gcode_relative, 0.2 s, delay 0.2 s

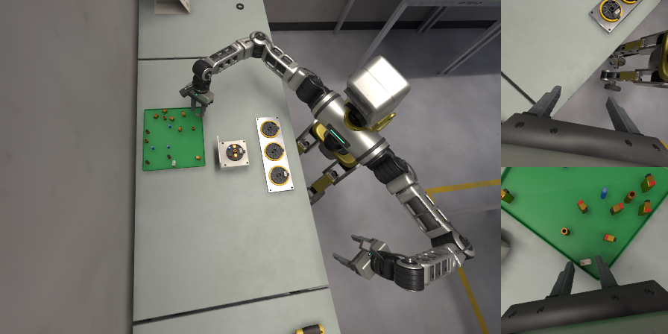R 436 -492 45, 30 9 -95, 29 -96 0, 39. L 379 306 177, 0 -42 -91, -100 -1 0, 84. Base. Camera 700 61 953, -29 -21 -93, -77 63 10

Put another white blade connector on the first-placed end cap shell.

T1 G91 G1 X0.9 Y0.6 Z-5.3
